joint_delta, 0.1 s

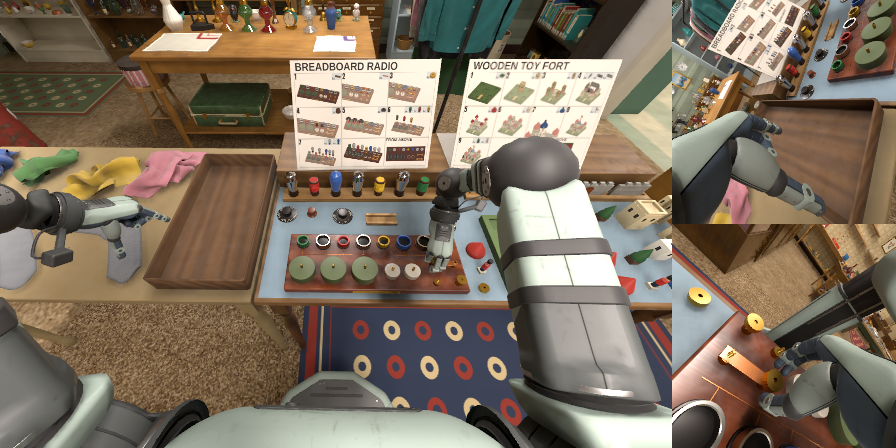R joints 111 0 -21 73 -56 -69 -136, 446 -247 814, 1 0 -100, -98 19 -1, 33, tips 13 17 104, 20 62 106, 6 62 105, -8 34 56. L joints 150 11 -59 116 -62 -19 -54, 402 386 976, 0 0 -100, -86 50 0, 61, tips 12 11 103, 13 -89 104, 5 -36 62, -9 -34 55. Torso joints 670. Base. Camera 126 1 1396, 59 1 -80, 2 -100 0

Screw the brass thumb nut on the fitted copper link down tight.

R499502502499502500503495t500503500i500496500m500496500r500500500 L500500500500500500500501t500500500i500499500m500500500r500500500 B500500500
